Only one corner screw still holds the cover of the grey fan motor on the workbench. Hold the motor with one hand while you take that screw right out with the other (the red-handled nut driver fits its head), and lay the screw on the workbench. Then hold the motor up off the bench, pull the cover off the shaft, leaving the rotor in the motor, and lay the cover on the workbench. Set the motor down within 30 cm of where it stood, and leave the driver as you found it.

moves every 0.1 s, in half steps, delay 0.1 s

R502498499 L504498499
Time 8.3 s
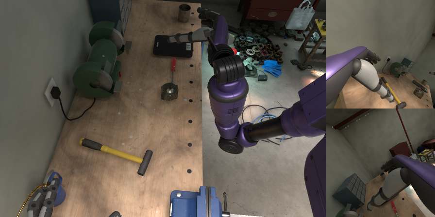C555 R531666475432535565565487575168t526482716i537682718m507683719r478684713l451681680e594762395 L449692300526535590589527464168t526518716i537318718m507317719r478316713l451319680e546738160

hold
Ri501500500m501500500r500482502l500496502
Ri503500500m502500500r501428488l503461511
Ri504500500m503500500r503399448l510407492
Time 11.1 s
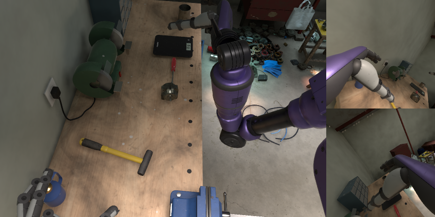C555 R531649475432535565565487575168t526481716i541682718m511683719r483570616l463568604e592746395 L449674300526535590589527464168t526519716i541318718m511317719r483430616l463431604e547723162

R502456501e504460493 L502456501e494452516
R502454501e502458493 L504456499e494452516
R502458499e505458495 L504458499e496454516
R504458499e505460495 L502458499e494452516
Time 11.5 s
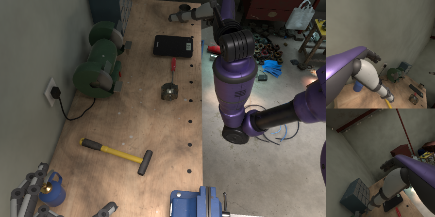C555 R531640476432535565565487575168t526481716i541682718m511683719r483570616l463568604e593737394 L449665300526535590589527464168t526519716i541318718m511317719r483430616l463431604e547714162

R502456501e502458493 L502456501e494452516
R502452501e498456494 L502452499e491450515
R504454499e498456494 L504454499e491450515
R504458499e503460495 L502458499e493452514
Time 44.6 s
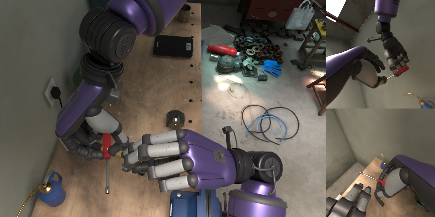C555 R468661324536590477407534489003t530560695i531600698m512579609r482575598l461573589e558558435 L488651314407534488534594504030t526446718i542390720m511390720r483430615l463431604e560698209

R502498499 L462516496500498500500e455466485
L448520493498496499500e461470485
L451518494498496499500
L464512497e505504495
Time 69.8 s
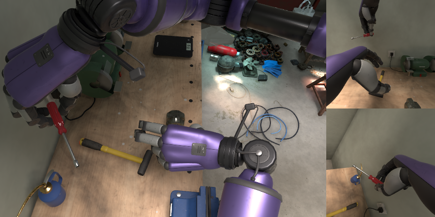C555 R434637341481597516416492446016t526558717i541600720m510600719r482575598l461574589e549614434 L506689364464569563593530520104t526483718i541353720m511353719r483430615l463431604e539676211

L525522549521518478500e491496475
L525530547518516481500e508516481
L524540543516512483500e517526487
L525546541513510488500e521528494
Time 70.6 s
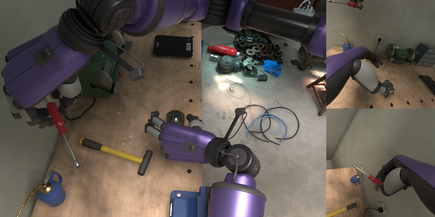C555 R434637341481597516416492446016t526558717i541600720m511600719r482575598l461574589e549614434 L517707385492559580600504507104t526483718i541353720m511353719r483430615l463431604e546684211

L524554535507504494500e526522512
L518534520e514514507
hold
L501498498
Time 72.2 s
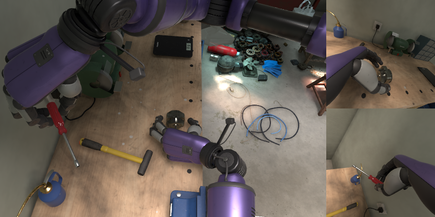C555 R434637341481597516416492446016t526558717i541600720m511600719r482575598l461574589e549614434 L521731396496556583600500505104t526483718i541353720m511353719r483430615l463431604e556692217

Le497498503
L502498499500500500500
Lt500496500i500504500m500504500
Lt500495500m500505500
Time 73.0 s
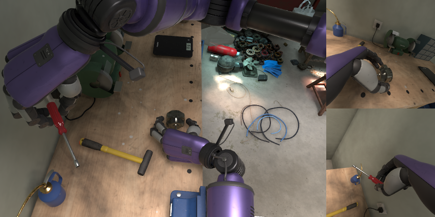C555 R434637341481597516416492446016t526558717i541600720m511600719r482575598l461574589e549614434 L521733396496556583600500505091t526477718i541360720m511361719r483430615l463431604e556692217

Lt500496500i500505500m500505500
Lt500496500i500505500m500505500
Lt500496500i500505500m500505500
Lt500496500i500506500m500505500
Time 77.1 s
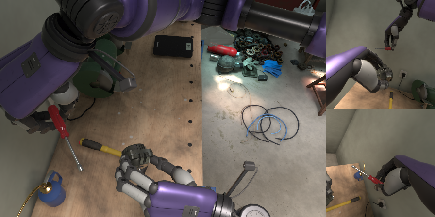C555 R437635337492596528414507450016t526558717i542599720m510600719r482575598l461574589e541606423 L487675320436535568574552543070t526468717i542369719m511373719r482425598l461427589e543681168

R512492474511504493500 L470480400501480527500e510496444
R515494471511504493500 L472482402501480527500e510494446
R515496471513504493500 L471480404500480525500e508492450
R517496471513502493500 L470478417501484520500e505486455
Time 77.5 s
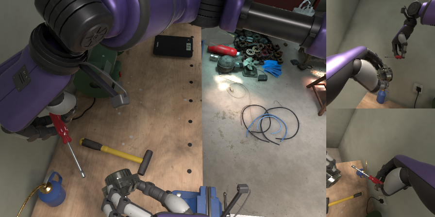C555 R439634332499593536413516454016t526558717i542599720m510600719r482575598l461574589e537601414 L479671298422522558556564552070t526468717i542369719m511373719r482425598l461427589e545680156

R518498468511502493500 L469478432502488514500e502484460
R520500466511504495500 L469476444e499478463
R521504463510504497500 L472476458e496476468
R516504475506502498500 L485482475
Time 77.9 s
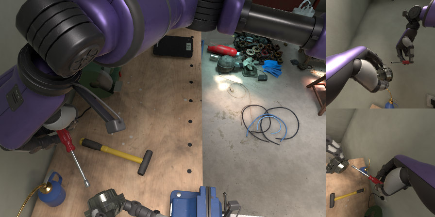C555 R443635326504590543412524458016t526558717i542599720m510600719r482575598l461574589e533597404 L475667289419516557551567554070t526468717i542369719m511373719r482425598l461427589e546677147

R500492508498500501500t508546482i494475489 L486502485t504450487m499522493
R493488512
hold
hold
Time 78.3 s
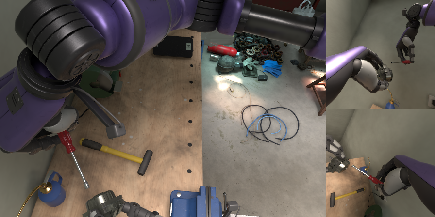C555 R442635328504591542412524458016t526558717i541600720m510600719r482575598l461574589e533598405 L472668288418517554550567555070t525468717i542370719m510374719r482425598l461427589e546678148

hold
R510484522499500504500 L502482524499502504500e483490521
R509480556498502509500 L493476552496502507500e474488542
R509474574494502510500 L488470565496502509500e471490553
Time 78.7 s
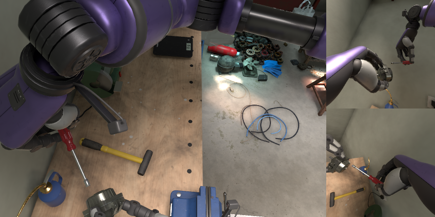C555 R442632331501591542411520458016t526558717i541600719m510600719r482575598l461574589e535598411 L472665292418515555549569554070t525468717i542370719m510374719r482425598l461427589e544677152

R512472576494502508500 L494472562496502509500e475492552
R512472567493502506500 L494470555496502509500e476490550
R510472560495502505500 L492470554496502509500e478486549
R509476564497504505500 L493472558496502509500e479486547
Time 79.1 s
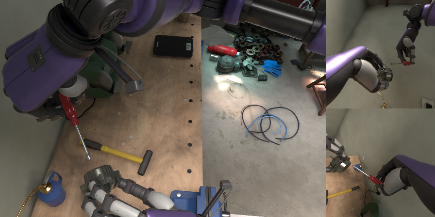C555 R444627346495593538410512458016t526558717i541600719m510600719r482575598l461574589e542599425 L469660304417511555544574551070t525468717i542370719m510374719r482425598l461427589e539675163

R509474566497504505500 L493474560494502510500e479486545
R511474565497504505500 L493472560494504508500e479486547
R512472561498502507500 L492470556496504507500e481484544
R511472563498502507500 L494470555496504509500e483482544
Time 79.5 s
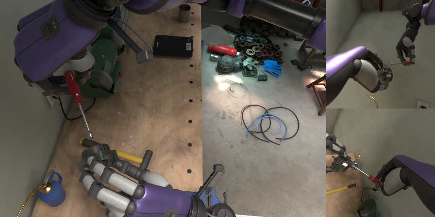C555 R445623360490593535409506460016t526558717i541600719m510600719r482575598l461574589e550600437 L466655317417508556540578548070t525468717i542370719m510374719r482425598l461427589e535673174

R510472568496504507500 L494472557496504509500e483480544
R510474568496504507500 L493474558496502507500e484482548
R510476560498502507500 L492474554496502507500e485482545
R507484535499502502500 L499480535
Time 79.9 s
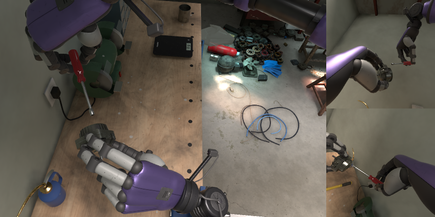C555 R446618374485593533408499461016t526558717i541600719m510600719r482575598l461574589e558601448 L464650329418504557535582545070t525468717i542370719m510374719r482425598l461427589e532670184

R505492511 L503490510499502502500
hold
hold
Rt509546482i495474489
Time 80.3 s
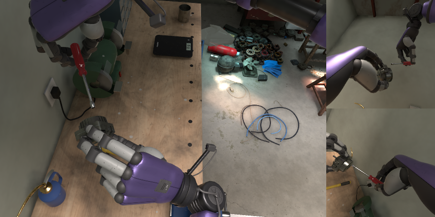C555 R446617375485593532408498462016t526558717i541600719m510600719r482575598l461574589e559601449 L464649330418504557535582545070t525468717i542370719m510374719r482425598l461427589e532669186

hold
R506496500 L507496504
L507496502
hold
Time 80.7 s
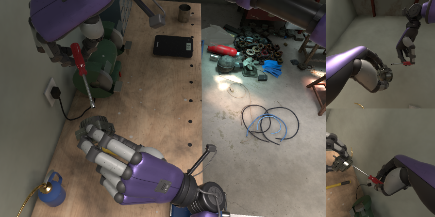C555 R447617375485593533407499462016t526558717i542599719m510600719r482575598l461574589e559601448 L464649331418504557535582544070t525468717i542370719m510374719r482425598l461427589e532669185

hold
R509500485507504496500 L507492502499496498500
R514502474515506494500 L507488504497494497500
R516500467515506496500
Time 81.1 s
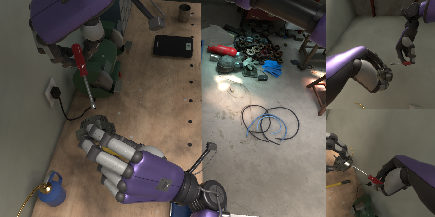C555 R448618374489592537407503464016t526558717i542599719m510600719r482575598l461574589e556599445 L465648332417506556536582544070t525468717i542370719m510374719r482425598l461427589e532669187

R516496473510504499500 L504494499
R512496484 L506496500501500502500
R507498494
R503498497
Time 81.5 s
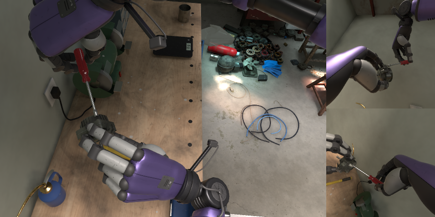C555 R449618370489590542406505466016t526558717i542599719m510600719r482575598l461574589e554597442 L465648332417507555535583544070t525468717i542370719m510374719r482425598l461427589e532670187

hold
Lt507449487
hold
hold
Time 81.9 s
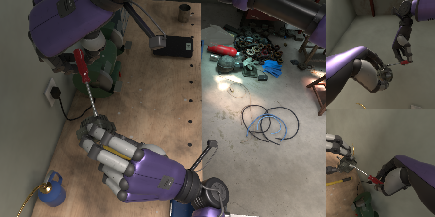C555 R449618370490590542406505466016t526558717i542599719m510600719r482575598l461574589e553597442 L465648332417506555535583544070t526468717i542370719m510374719r482425598l461427589e532670187

hold
Ri494473488m500483492 L502496499
R503496495 L501494498
hold
hold
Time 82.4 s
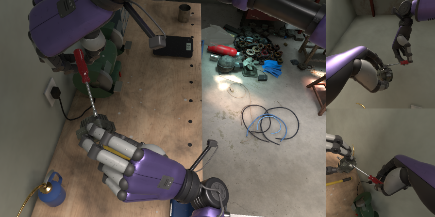C555 R449618370490590542406505466016t527558718i541600719m512600719r482575598l461574589e553597441 L465648331417506555535583544070t526469717i542370719m510374719r482425598l461427589e532669187

hold
hold
R507498494 L504496499500498500500
R510500489501498502500
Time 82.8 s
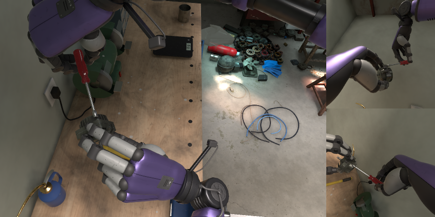C555 R449618369490590542406505466016t527558718i540600719m512600719r482575598l461574589e553597441 L465648331416507554535583544070t526469717i542370719m510374719r482425598l461427589e532670187

R511500487 L504496499
R510500491499498502500
R505504495499498502500
R502508499497498503500 Lt505449487
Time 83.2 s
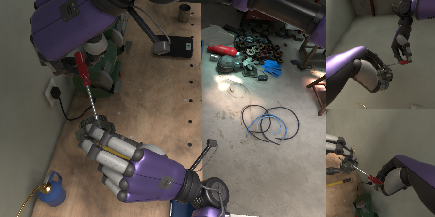C555 R450619368487590541406503465016t527558718i540599719m512600719r482575598l461574589e554599442 L465648331416507554535582544070t526469717i542370719m510374719r482425598l461427589e532670187

R502510499497498503500 L502496501
R502508501497498505500
R501508504492496502500
R500510506485492500500
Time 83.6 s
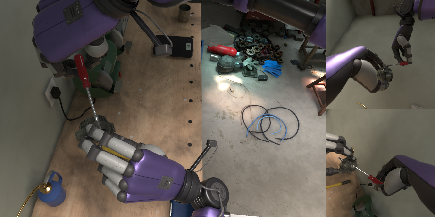C555 R449621368484591539407500463016t527558718i540599719m512600719r482575598l461574589e555601444 L464648331416507554535582544070t525469717i542370719m510374719r482425598l461427589e533670187

R496514509479492499500
R497518511477492500500
R502514506480492503500
R504506501486494508500
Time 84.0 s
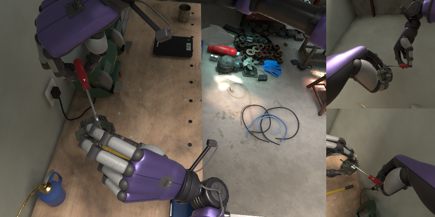C555 R448625369483596523410494457016t527558717i540600719m512600719r482575598l461574589e562608451 L464648331416507554535583544070t524469717i542370719m510374719r482425598l461427589e532670187

R508498498e508514508
Re497506497 L504496501500500500500
hold
hold
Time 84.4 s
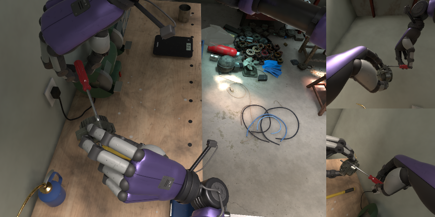C555 R448625369480596521410491457016t527559717i540600719m512600719r482575598l461574589e564609453 L465648331416506554534583544070t523469717i542371719m510374719r482425598l461427589e532670187

R508498498495496514500
R510496499490494523500 L502496501
R516498504487492528500
R514496505487492528500t508544482m498480490 Lt510448487i497525495
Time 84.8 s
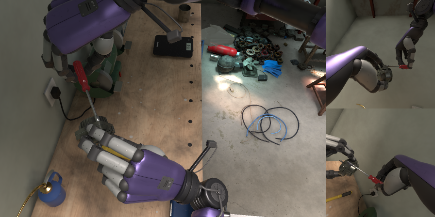C555 R448625369470594517413481455016t526559717i540601720m512602720r482575598l461574589e568612457 L465648331416505554534583544070t522469717i542371719m510374719r482425598l461427589e532670187

R513500501486492526500
R510500499486492526500 Lt512448486i497524495
R511500501486490526500t509541484m497477488
R513500503486490526500
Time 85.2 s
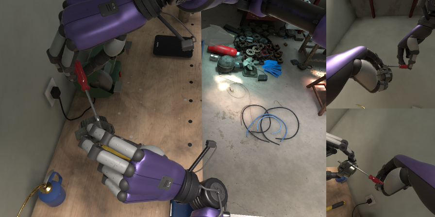C555 R448625369453588508420462453016t526561716i541602720m512604721r482575598l461574589e581620466 L464648331416505554533583544070t521469717i543372719m510374719r482425598l461427589e532670187

R511500503487492522500 L507496502507504486500t513448486i496524495
R509500502489494520500 L509494502511508472500e503506497
R508500500487494522500 L513488503517512456500e504506493
R511504501488492524500 L515484502524514448500e508510490
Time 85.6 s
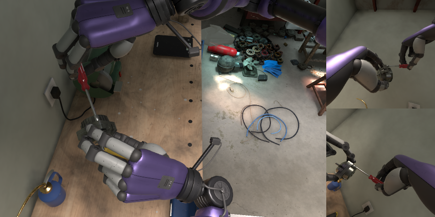C555 R449625369440580499430447453016t526559717i540601720m510601719r482575598l461574589e593626472 L465648331419513557545576547070t527469718i541370719m510375718r482425598l461427589e533670187

R512506505486492526500t509544482m499481491 L519482503525516446500e508512490
R511506503486492526500 L517482502523516446500e506510490
R507508502488492524500 L512482499523516446500e504506491
R507506502488492524500 L510480497524514448500e502502491
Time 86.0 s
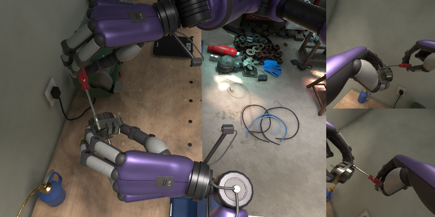C555 R449625370425565487447429454016t526559717i540600719m510601719r482575598l461574588e609635477 L469647333440534572580535549070t528469718i541370720m510375718r482425598l461427589e535673184

R507508504488494524500e522558488 L510480497524514450500e502500491
R509508504488494526500e516564483 L510478499522514451500t505448486e500500492
R507508502488494524500e510574475 L508478498523514453500e498498492
R504512501489494521500e503588464 L505482495521514453500
